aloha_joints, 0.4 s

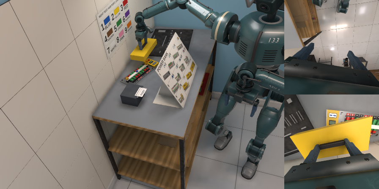R joints 39 113 -75 65 122 -70 21, 153 -757 153, 0 -1 -100, 95 30 0, 79. L joints 86 26 -75 106 91 -104 79, 412 68 222, 0 0 -100, 0 100 0, 110. Torso joints 416. Base. Camera 1186 308 1044, -49 -55 -68, -66 74 -13
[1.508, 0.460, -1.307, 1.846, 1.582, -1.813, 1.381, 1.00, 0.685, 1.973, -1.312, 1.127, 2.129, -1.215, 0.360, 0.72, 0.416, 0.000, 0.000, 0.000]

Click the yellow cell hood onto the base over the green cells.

[1.508, 0.460, -1.307, 1.847, 1.581, -1.813, 1.381, 1.00, 0.685, 1.974, -1.311, 1.127, 2.129, -1.216, 0.359, 0.67, 0.416, 0.015, 0.005, 0.000]
